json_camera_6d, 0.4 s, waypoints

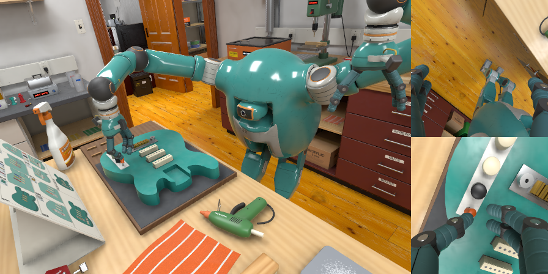R -283 55 863, 9 83 54, 34 -54 77, 16, tips 0 -17 145, 12 17 147, -12 16 146. L 387 -78 608, 11 87 47, -99 3 16, 126, tips 0 75 145, 12 -74 147, -12 -74 147. Base. Camera 1397, -11 -87 -48
{"right": {"position": [-0.283, 0.055, 0.863], "rotation": [-0.934, -0.114, 0.338, 0.344, -0.539, 0.769], "gripper": 0.016, "thumb": [0.000, -0.017, 0.145], "index": [0.012, 0.017, 0.147], "middle": [-0.012, 0.016, 0.146]}, "left": {"position": [0.387, -0.078, 0.608], "rotation": [-0.127, 0.485, -0.865, -0.986, 0.034, 0.164], "gripper": 0.126, "thumb": [0.000, 0.075, 0.145], "index": [0.012, -0.074, 0.147], "middle": [-0.012, -0.074, 0.147]}, "base": [0.000, 0.000, 0.000]}

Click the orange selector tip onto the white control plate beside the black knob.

{"right": {"position": [-0.283, 0.064, 0.869], "rotation": [-0.933, -0.115, 0.342, 0.347, -0.550, 0.760], "gripper": 0.019, "thumb": [0.000, -0.019, 0.145], "index": [0.012, 0.018, 0.147], "middle": [-0.012, 0.016, 0.146]}, "left": {"position": [0.387, -0.079, 0.607], "rotation": [-0.127, 0.485, -0.865, -0.986, 0.034, 0.165], "gripper": 0.126, "thumb": [0.000, 0.075, 0.145], "index": [0.012, -0.074, 0.147], "middle": [-0.012, -0.074, 0.147]}, "base": [0.000, 0.000, 0.000]}
